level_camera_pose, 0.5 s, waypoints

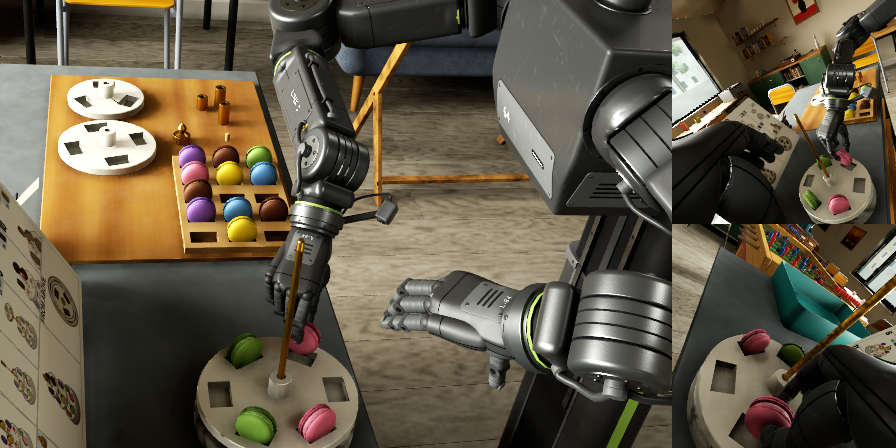R 63 711 801, 5 99 -10, -32 -8 -95, 11, tips 13 23 104, 13 55 105, 6 38 54, -9 36 48, -18 35 44. L 174 506 574, -4 93 36, 78 25 -57, 81, tips 13 10 103, 18 -89 104, 3 -90 105, -11 -90 102, -24 -88 86. Base. Camera 804, 8 57 82, 99 -14 0
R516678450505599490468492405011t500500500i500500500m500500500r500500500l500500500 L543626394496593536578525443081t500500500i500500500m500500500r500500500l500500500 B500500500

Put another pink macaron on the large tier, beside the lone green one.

R516682451504599490468492405000t500504499i500496499m500499502l500500501 L543627393496593536578525443081
